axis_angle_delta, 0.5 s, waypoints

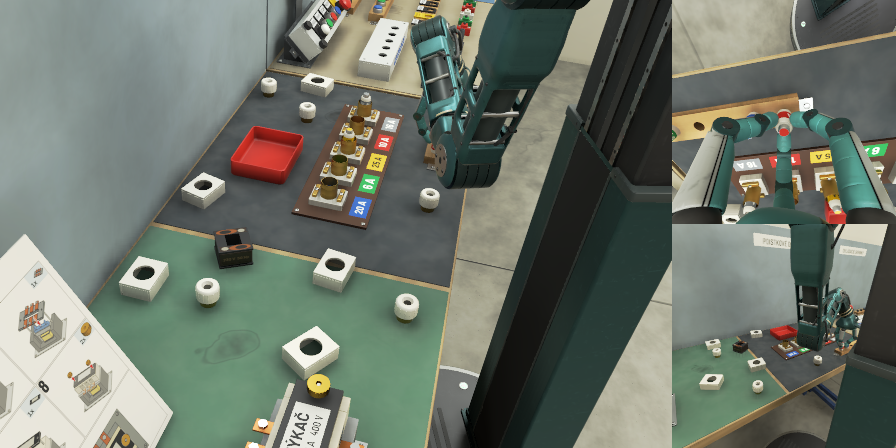R 47 -369 50, 0 -1 -100, 86 51 0, 16, tips 0 -16 151, 14 8 151, -14 8 151. Base. Camera 423 771 749, -12 -77 -62, -99 10 8

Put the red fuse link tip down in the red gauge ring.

position: 3.3 -1.6 4.5; rotation: -0.05 0.00 1.00 3.1; gripper: 0.1; thumb: 0.0 0.6 -0.3; index: -0.9 -0.6 -0.5; middle: 0.9 -0.5 -0.5
